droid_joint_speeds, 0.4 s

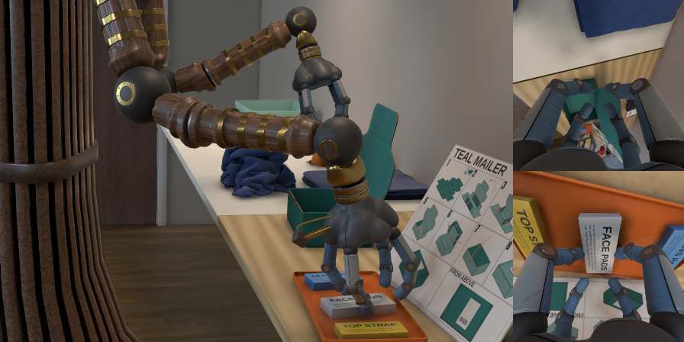R joints 46 21 -23 70 21 -78 -93, 689 -508 838, 28 12 -95, 34 92 22, 70, tips 0 -47 179, 49 3 178, 0 42 177, -42 0 177. L joints 18 -1 -14 122 13 -103 -124, 581 211 1022, 32 -19 -93, 57 82 2, 40, tips 0 30 179, 30 0 178, 0 -30 178, -29 0 179. Torso joints 575. Base. Camera 615 -1854 1323, -10 97 -20, 99 11 3

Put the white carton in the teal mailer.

[0.02, -0.02, 0.02, 0.29, -0.02, -0.27, 0.07, 0.72, 0.000, 0.000, 0.000, 0.000, 0.000, 0.000, 0.000, 0.000, 0.000, 0.000, 0.000, 0.000, 0.00, 0.00, 0.00, 0.00, 0.00, 0.00, 0.00, 0.79, 0.000, 0.000, 0.000, 0.000, 0.000, 0.000, 0.000, 0.000, 0.000, 0.000, 0.000, 0.000, 0.000, 0.000, 0.000, 0.000]
